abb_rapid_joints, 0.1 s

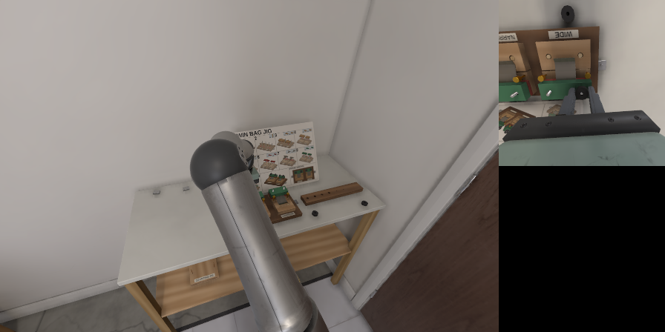R joints -23 41 -40 92 31 57 151, 597 -42 78, 0 0 -100, -4 100 0, 24. Torso joints 451. Base. Camera 16 123 677, 77 -25 -59, -31 -95 0
MoveAbsJ [-23.3,41.5,-40.4,92.4,30.7,57.4,150.8], vmax, fine, tool0;
g_MoveTo 23.9;
Set_torso [450.6];
Set_base [0.0,0.0,0.0];

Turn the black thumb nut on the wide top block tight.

g_MoveTo 34.0;
